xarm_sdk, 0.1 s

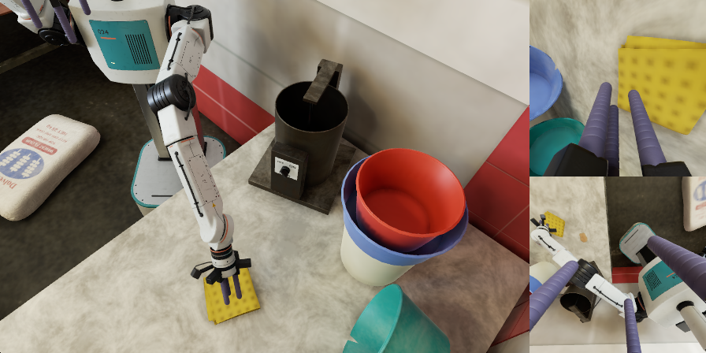R 434 8 725, 0 0 -100, 0 -100 0, 116. L 870 379 80, 53 14 -84, -69 -50 -52, 31. Camera 1235 488 1221, -58 -1 -81, -1 100 0
right.set_servo_cartesian([433.9, 7.6, 724.8, 179.9, 0.1, 0.1])
right.set_gripper_position(850)
left.set_servo_cartesian([870.1, 379.0, 80.2, -148.2, -9.8, -59.8])
left.set_gripper_position(228)

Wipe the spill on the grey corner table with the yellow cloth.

right.set_servo_cartesian([433.0, 8.1, 725.1, 180.0, 0.1, 0.1])
left.set_servo_cartesian([879.0, 380.1, 53.3, -147.9, -9.9, -59.8])
